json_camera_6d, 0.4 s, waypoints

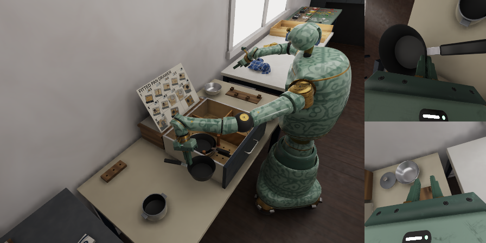R 429 -438 1785, -49 26 83, 65 -52 55, 26. L 34 201 1106, 23 93 29, -81 2 58, 3. Base. Camera 1768, -8 -77 -63
{"right": {"position": [0.429, -0.438, 1.785], "rotation": [-0.576, -0.813, -0.086, 0.652, -0.520, 0.552], "gripper": 0.026}, "left": {"position": [0.034, 0.201, 1.106], "rotation": [-0.534, 0.369, -0.761, -0.815, 0.016, 0.579], "gripper": 0.003}, "base": [0.000, 0.000, 0.000]}

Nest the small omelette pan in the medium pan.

{"right": {"position": [0.429, -0.438, 1.785], "rotation": [-0.576, -0.813, -0.086, 0.652, -0.520, 0.552], "gripper": 0.026}, "left": {"position": [0.045, 0.162, 1.105], "rotation": [-0.255, 0.426, -0.868, -0.906, 0.208, 0.368], "gripper": 0.000}, "base": [0.000, 0.000, 0.000]}
